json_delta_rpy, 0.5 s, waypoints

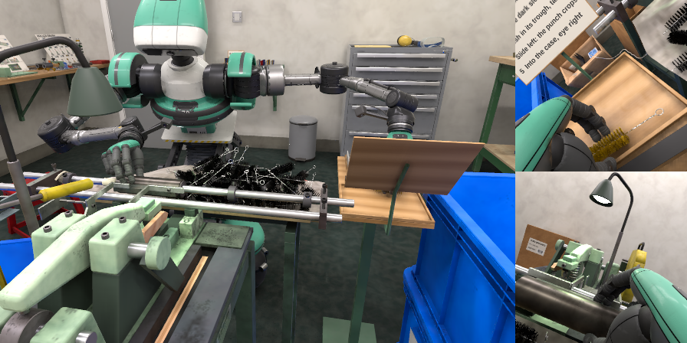R 638 14 765, 60 37 -71, 78 -8 63, 42, tips 16 20 124, 24 73 125, 7 79 125, -10 41 61, -21 40 55. L 504 628 719, -1 0 -100, -99 16 1, 27, tips 15 -26 124, 23 -68 125, 6 -68 126, -10 -40 66, -21 -39 60. Base. Camera 1318 376 1092, -92 -10 -39, -10 99 -1

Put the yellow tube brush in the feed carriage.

{"right": {"position": {"x": 1.7, "y": -1.5, "z": -3.6}, "rotation": {"roll": 0.0, "pitch": 0.7, "yaw": -0.2}, "grip": 0.28, "thumb": {"thumb_x": 0.5, "thumb_y": 5.7, "thumb_z": -0.8}, "index": {"index_x": -0.6, "index_y": -2.5, "index_z": -0.7}, "middle": {"middle_x": -0.5, "middle_y": -2.8, "middle_z": -0.2}, "ring": {"ring_x": -0.1, "ring_y": 0.1, "ring_z": 0.1}, "little": {"little_x": 0.3, "little_y": 0.0, "little_z": 0.0}}, "left": {"position": {"x": 0.6, "y": 0.0, "z": -0.9}, "grip": 0.06, "thumb": {"thumb_x": 0.0, "thumb_y": -3.7, "thumb_z": 0.6}, "index": {"index_x": 0.0, "index_y": 7.7, "index_z": 0.1}, "middle": {"middle_x": 0.0, "middle_y": 8.7, "middle_z": 0.1}, "ring": {"ring_x": 0.0, "ring_y": -0.1, "ring_z": -0.2}, "little": {"little_x": 0.2, "little_y": 0.0, "little_z": 0.0}}}
